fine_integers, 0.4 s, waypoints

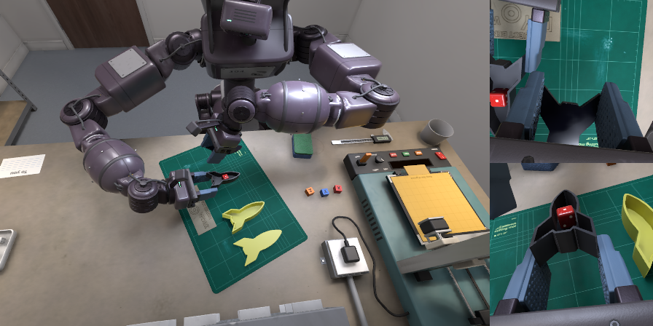R 706 -160 80, -24 93 -29, 97 25 0, 45. L 629 -147 133, 14 -49 -86, -96 -26 -1, 49. Camera 1021 -120 682, -53 10 -84, 11 99 4
70644,-16037,7991,-12057,-15597,-8919,4472,62885,-14727,13292,21944,-16843,6087,4872

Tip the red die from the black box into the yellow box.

70661,-16056,7931,-12058,-15593,-8930,3490,58908,-16603,6560,22501,-17243,5106,3873
